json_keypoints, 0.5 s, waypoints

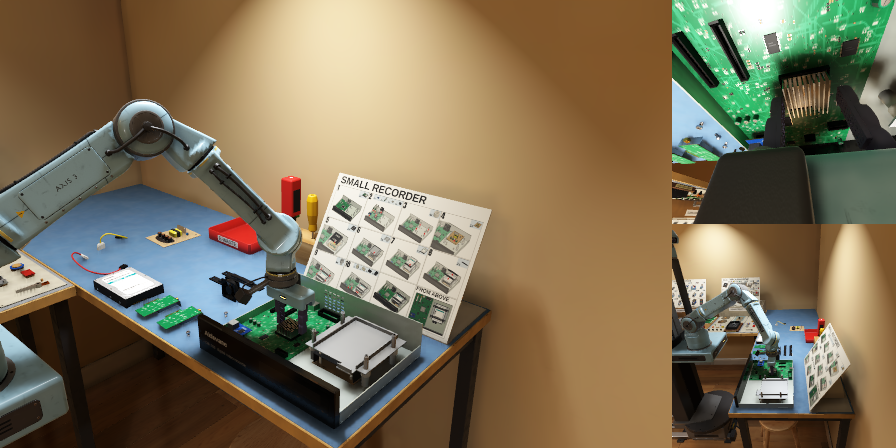R 598 -216 38, 0 -1 -100, -1 -100 1, 52. Base. Camera -118 -935 656, 72 58 -37, 63 -78 2
{"arm": {"points": [597.2, -215.3, 157.7, 597.9, -180.1, 37.5, 597.6, -252.2, 38.0]}, "base": [0.0, 0.0, 0.000]}

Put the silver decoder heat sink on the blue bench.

{"arm": {"points": [596.2, -217.7, 152.5, 597.1, -182.6, 32.2, 596.8, -254.6, 32.8]}, "base": [-0.1, 0.0, 0.000]}
